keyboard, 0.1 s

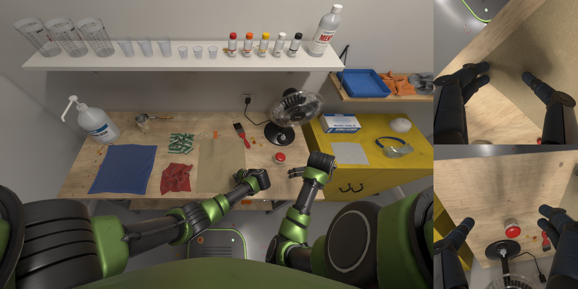R 419 774 305, -14 97 17, -99 -13 -3, 100, tips 0 -59 146, 12 58 146, -12 58 146. L 140 913 299, 0 100 0, -71 0 70, 50, tips 0 34 145, 12 -33 147, -12 -33 147. Base. Head 0 58. Camera 1836, 0 85 53, 100 0 0

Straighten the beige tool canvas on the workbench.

R> x1 L> f1
